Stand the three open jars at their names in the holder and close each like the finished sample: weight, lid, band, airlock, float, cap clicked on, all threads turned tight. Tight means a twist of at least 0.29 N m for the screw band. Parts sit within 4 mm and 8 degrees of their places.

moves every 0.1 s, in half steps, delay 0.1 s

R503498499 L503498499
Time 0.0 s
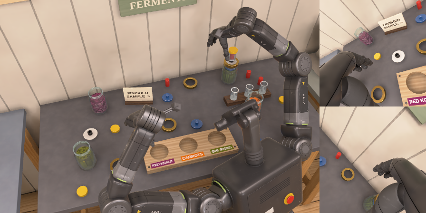C548 R551703507500600500448500586096t515488623i521606624m504606625r487607622l472604602e625705481 L475723418500600500551500414096t515512623i521394624m504394625r487393622l472396602e454729352

R503500499
hold
Re503496502 L503500499e499496493
R502500501e508492502 Le500492488
Re510488503 L503498499e500488484
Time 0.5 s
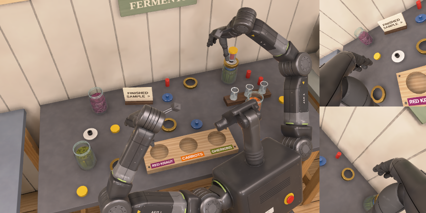C548 R551703507500600500448500586096t515488623i521606624m504606625r487607622l472604602e625705481 L475723418500600500551500414096t515512623i521394624m504394625r487393622l472396602e454729352

Re511488504 Le500488484
Re512486502 Le501486482
Re515482502 Le503484479
Re518480501 L502500501e503480474
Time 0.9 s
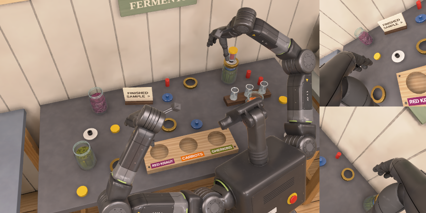C548 R551703507500600500448500586096t515488623i521606624m504606625r487607622l472604602e628701482 L475723418500600500551500414096t515512623i521394624m504394625r487393622l472396602e454726349

R504500500e518476501 L503500499e504478472
Re519474499 Le505476471
Re519472499 Le505472471
Re517470498 Le506470469
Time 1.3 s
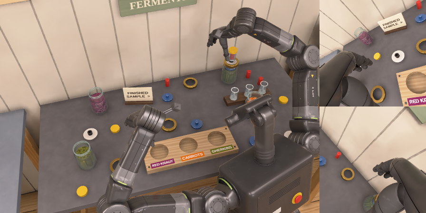C548 R551703507500600500448500586096t515488623i521606624m504606625r487607622l472604602e631697482 L475723418500600500551500414096t515512623i521394624m504394625r487393622l472396602e455722343

Re518468496 Le508468470
Re518470496 Le508468470
Re516468495 Le509466471
Re514470496 Le508466473
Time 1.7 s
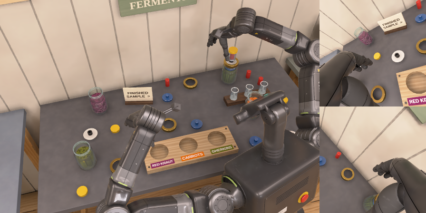C548 R551703507500600500448500586096t515488623i521606624m504606625r487607622l472604602e635691481 L475723418500600500551500414096t515512623i521394624m504394625r487393622l472396602e456716337

Re514470496 Le507468474
Re514470496 Le506466476
Re515466494 Le509464475
Re512468495 Le508464477
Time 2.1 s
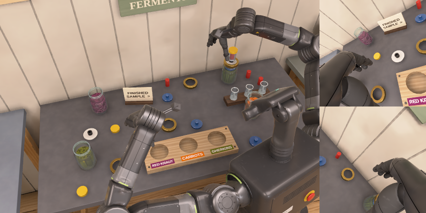C548 R551703507500600500448500585096t515488623i521606624m504606625r487607622l472604602e638684480 L475723418500600500551500414096t515512623i521394624m504394625r487393622l472396602e458710332

R503498499e512468495 Le508462477
Re512468495 Le507462479
Re510466494 L503496499e509460480
Re509470496 L504496497e507464483
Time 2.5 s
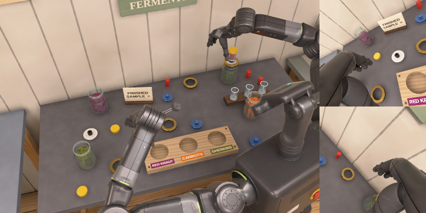C548 R551703507500600500448500586096t515488623i521606624m504606625r487607622l472604602e640678479 L475723418500600500551500414096t515512623i521394624m504394625r487393622l472396602e459702328

R504498497e509470496 Le506464485
Re508470498 Le506464485
Re508468498 Le506460485
Re506468497 Le505460487
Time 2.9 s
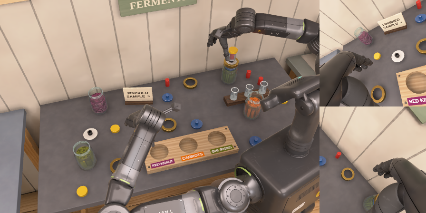C548 R551703507500600500448500586096t515488623i521606624m504606625r487607622l472604602e642672478 L475723418500600500551500414096t515512623i521394624m504394625r487393622l472396602e461695325

Re506472497 Le504466489
R503498499e504478497 Le504474493
Re503482499 L503496499e503478495
Re503484499 Le503480495
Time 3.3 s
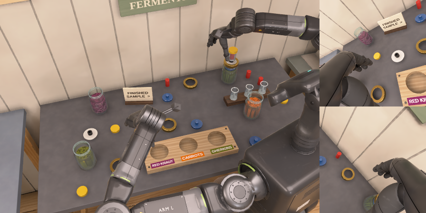C548 R551703506500600500448500586096t515488623i521606624m504606625r487607622l472604602e643667478 L475723417500600500551500414096t515512623i521394624m504394625r487393622l472396602e462688323

R503494499e503486499 L503494499e502482497
Re503490499 Le502488497
hold
R503496499e500494500 Le501494498
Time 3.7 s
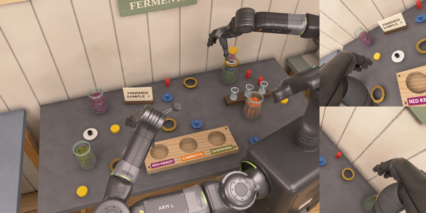C548 R551703507500600500448500585096t515488623i521606624m504606625r487607622l472604602e643664477 L475723418500600500551500414096t515512623i521394624m504394625r487393622l472396602e462685322

hold
hold
hold
hold
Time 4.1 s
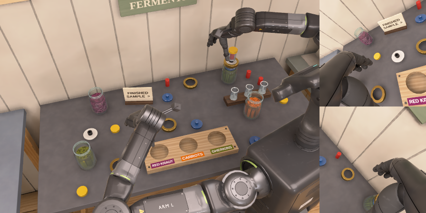C548 R551703507500600500448500586096t515488623i521606624m504606625r487607622l472604602e643663477 L475723418500600500551500414096t515512623i521394624m504394625r487393622l472396602e462684322

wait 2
Li501500500r500511501l500502501
Li502500500m501500500r500542494l502524507
Li502500500m502500500r502563467l506554496
Lm502500500r503551448l507561468
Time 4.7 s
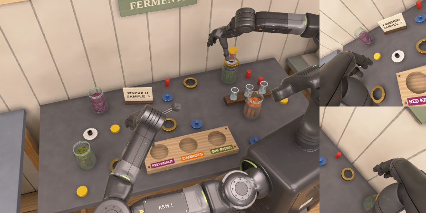C548 R551703507500600500448500586096t515488623i521606624m504606625r487607622l472604602e643663477 L475723417500600500551500414096t515512623i522395624m504394625r487422620l473410608e462684322

Ll504538454
Ll502511463
Ll500500484
Lr500500495l501500494
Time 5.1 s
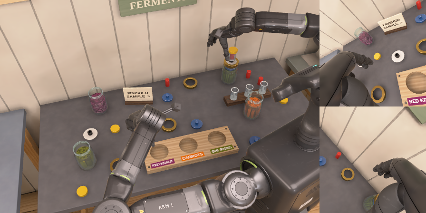C548 R551703507500600500448500586096t515488623i521606624m504606625r487607622l472604602e643663477 L475723417500600500551500414096t515512623i523394624m506394625r490460571l479461563e462684322

Ll500500498
Ri501500500r500489501l500498501 Lr500499497
Ri502500500m501500500r500458494l502476507
Ri502500500m502500500r502437467l506446496
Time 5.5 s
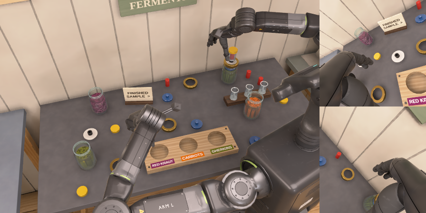C548 R551703507500600500448500586096t515488623i521606624m504606625r487604622l472604603e643663477 L475723418500600500551500414096t515512623i523394624m506394625r490460567l479461560e462684322

Rm502500500r503449447l507439468
Rr502476456l505461455
Rl501489465
Rr500500496l500501484
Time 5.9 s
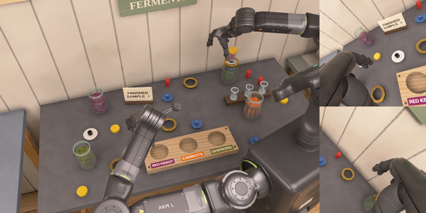C548 R551703507500600500448500586096t515488623i523606624m506606625r490539572l479538570e643663477 L475723418500600500551500414096t515512623i523394624m506394625r490459567l479461560e462684322

Rr500500498l500501494
Rr500501496l501500497
R500500496498502503500
R496502491492504510500r500500498
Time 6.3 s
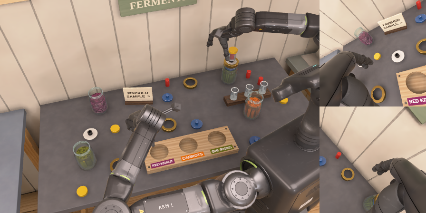C548 R551703506500600500448500586096t515488623i523606624m506606625r490540568l479539560e643663477 L475723418500600500551500414096t515512623i523394624m506394625r490459567l479461560e462684322

R488504484485506515500r500500499
R483504477478508522500e510512503
R477504471471510527500e511508501
R476500466464514532500e515510502
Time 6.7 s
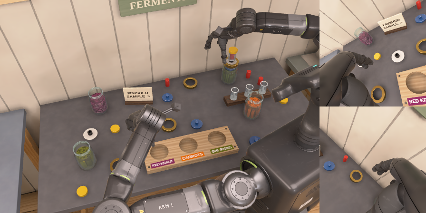C548 R548704503489599490452504588096t515488623i523606624m506606625r490540566l479539560e644665478 L475723418500600500551500414096t515512623i523394624m506394625r490459567l479461560e462684322

R471496461457518536500e513520505
R469490457450522541500e515524506
R465484456442526546500e522528505
R465470456433530550500e523524504
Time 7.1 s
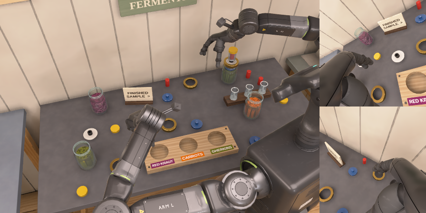C548 R542703495467589468459517590096t515488623i523606624m506606625r490540566l479539560e647668479 L475723417500600500551500414096t515512623i523394624m506394625r490459567l479461560e462684322

R468460459423534551500e525532505
R471446466415536551500e526530503
R479438477408538550500e526534503
R485426490398542551500e530532500
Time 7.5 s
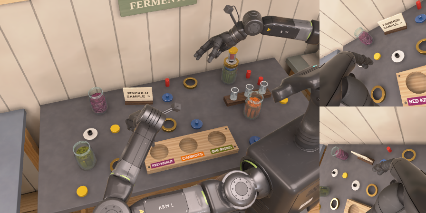C548 R533693486430542443468553578096t515488623i523606624m506606625r490540566l479539560e651673480 L475723418500600500551500414096t515512623i523394624m506394625r490459567l479461560e462684322

R496420507389544551500e532536500
R506416526381544550500e533536498
R519414545372542550500
R533424564365542549500
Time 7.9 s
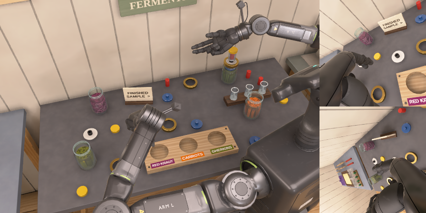C548 R531675489411476461462586534096t515488623i523606624m506606625r490540566l479539560e657679479 L475723418500600500551500414096t515512623i523394624m506394625r490459567l479461560e462684322

R547434581361540549500
R561450596357536551500
R571470606354534554500
R576488611352532557500
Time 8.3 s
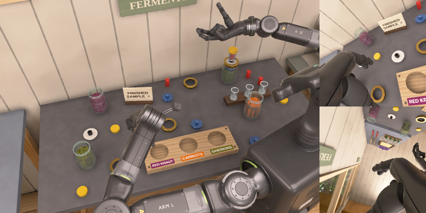C548 R541662508424441527435569468096t515488623i523606624m506606625r490540566l479539560e665686478 L475723417500600500551500414096t515512623i523394624m506394625r490459567l479461560e462684322

R557496596361528557500
R518500563382522551500
R476506530403518538500e459500516
R453518510414516528500e443494521
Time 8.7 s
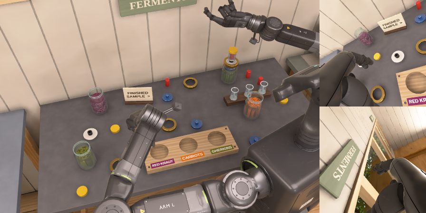C548 R550663527451470582414500449096t515488623i523606624m506606625r490540566l479539560e668691477 L476723418500600500551500414096t515512623i523394624m506394625r490459567l479461560e462684322

R448538499415516517500e441492520
R456550489415516510500e443490516
R474550485413516509500e455486511
R496540486407520510500e471484507
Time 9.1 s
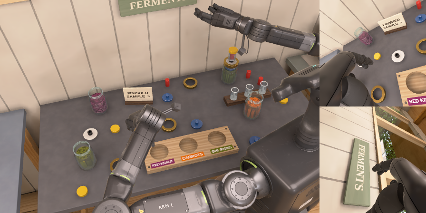C548 R541672527462517591411466469096t515488623i523606624m506606625r490540566l479539560e658689480 L475723418500600500551500414096t515512623i523394624m506394625r490459567l479461560e462684322

R516536488405524514500
R523524479405524514500
R524524465407524510500
R523520451412520506500
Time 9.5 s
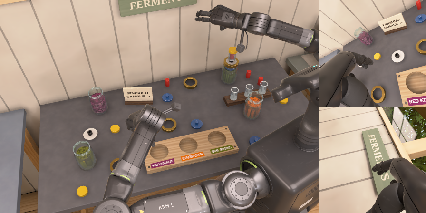C548 R544681523471566569413452510096t515488623i523606624m506606625r490540566l479539560e653687481 L475723418500600500551500414096t515512623i523394624m506394625r490459567l479461560e462684322

R521520441418518503500
R521514434424514501500
R524510431430512498500
R534510439436514492500
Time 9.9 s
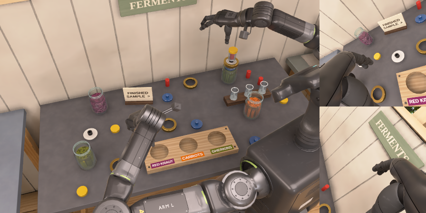C548 R548686510475593528417465543096t515488623i523606624m506606625r490540566l479539560e651684481 L475723418500600500551500414096t515512623i523394624m506394625r490459567l479461560e462684322

R549522465448522487500e500502500
R566538505464534482500e509520500
R578552541479542479500e516530500
R583554557491542479500e522530498
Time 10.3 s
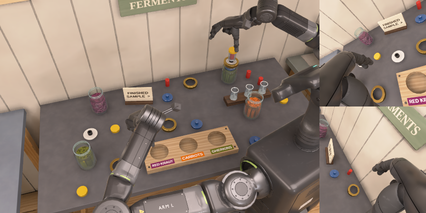C548 R558692505486599501425489565096t515488623i523606624m506606625r490540566l479539560e652684481 L475723417500600500551500414096t515512623i523394624m506394625r490459567l479461560e462684322

R575546555496538482500e523526497
R564538545499534486500e518520496
R551526531500526488500e514514496
R538520521500518491500e511512497
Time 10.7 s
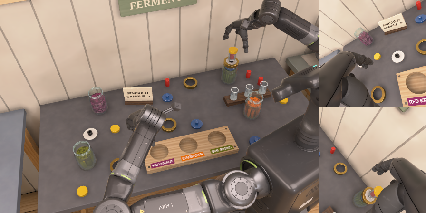C548 R572701515497600499443499582096t515488623i523606624m506606625r490540566l479539560e656689481 L475723418500600500551500414096t515512623i523394624m506394625r490459567l479461560e462684322

R524510511501510494500
R511504504502506497500
hold
hold
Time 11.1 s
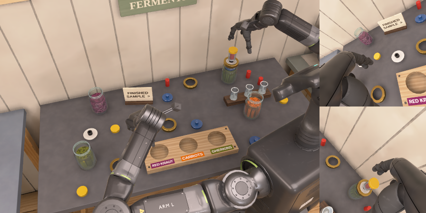C548 R576703517500600500448500586096t515488623i523606624m506606625r490540566l479539560e657691480 L475723418500600500551500414096t515512623i523394624m506394625r490459567l479461560e462684322

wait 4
R501496498
hold
hold
hold
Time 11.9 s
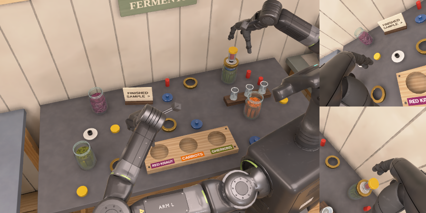C548 R576703517500600500448500586096t515488623i523606624m506606625r490540566l479539560e657691480 L475723418500600500551500414096t515512623i523394624m506394625r490459567l479461560e462684322

B501502498
B504511491
B510523480
R495498497500500500500 B516535469
R486498497 B521545461
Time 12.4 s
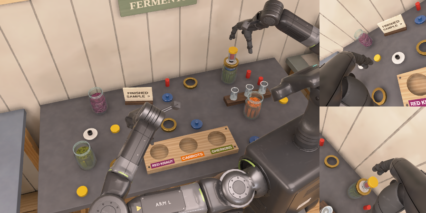C548 R578703517500600500451500587096t515488623i523606624m506606625r490540566l479539560e656691478 L474722420499600500549500413096t515512623i523394624m506394625r490459567l479461560e456684324

B524552456
B526557451
B526556451
B525554453
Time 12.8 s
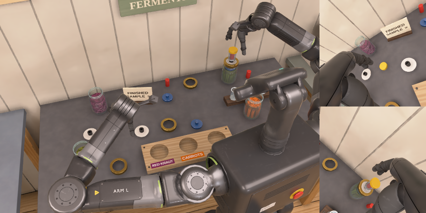C548 R571703515500600500462500592096t515488623i523606624m506606625r490540566l479539560e646691467 L456723432500600500538500407096t515512623i523394624m506394625r490459567l479461560e429684340

B522548458
B518540465
B513529475
B507517485
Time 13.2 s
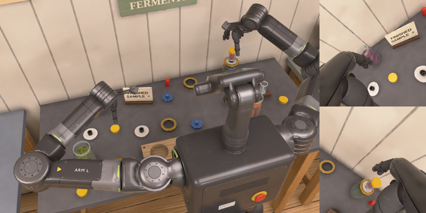C548 R567703515500600500473500596096t515488623i523606624m506606625r490540566l479539560e636691457 L443723446500600500527500404096t515512623i523394624m506394625r490459567l479461560e404684359

hold
hold
hold
hold
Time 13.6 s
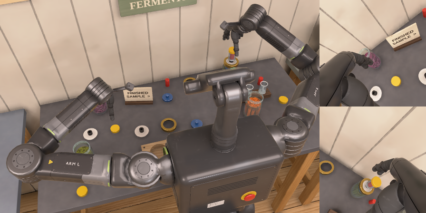C548 R566703515500600500476500597096t515488623i523606624m506606625r490540566l479539560e634691455 L440723450500600500523500403096t515512623i523394624m506394625r490459567l479461560e399683363

hold
hold
hold
hold
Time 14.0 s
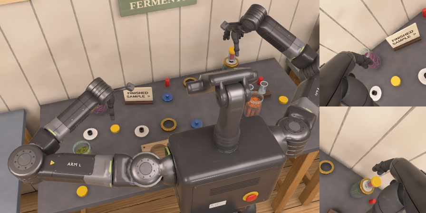C548 R567703515500600500476500597096t515488623i523606624m506606625r490540566l479539560e633691455 L440723450500600500523500403096t515512623i523394624m506394625r490459567l479461560e399684363

hold
E501506
E504523
E507542
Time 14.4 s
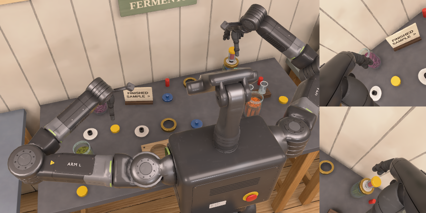C548 R567703515500600500476500597096t515488623i523606624m506606625r490540566l479539560e633691455 L441723450500600500523500403096t515512623i523394624m506394625r490459567l479461560e399684363

E508549
E506538
hold
hold
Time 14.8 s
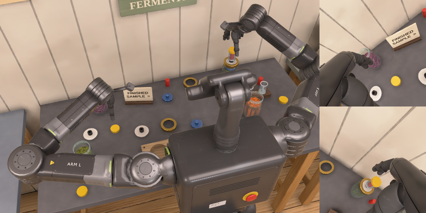C548 R567703515500600500476500597096t515488623i523606624m506606625r490540566l479539560e633691455 L441723450500600500523500403096t515512623i523394624m506394625r490459567l479461560e399684363

hold
hold
hold
hold
R512510486500494500500t500503501i500494501m500497500 L490504516500506500500t500497501i500506501m500503500
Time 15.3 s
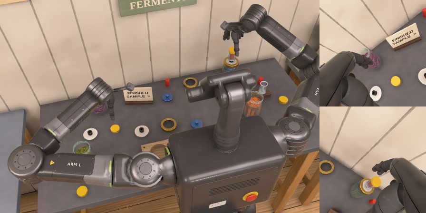C548 R567703515500600500476500597096t515488623i523606624m506606625r490540566l479539560e633691455 L441723450500600500523500403096t515512623i523394624m506394625r490459567l479461560e399684363

R525526475500486500500t500508501i500492501m500492500 L479508538500512500500t500492501i500508501m500508500
R538542460500474500500t500511501i501493501m500489500 L467516562500522500500t500489501i501507501m500511500
R549552452500466500500t500506500i501495500m500495500 L459518577500530500500t500494500i501505500m500505500
R559564442500454500500t500504500i500496500m500495500 L449524593500540500500t500498500i500501500m501500500
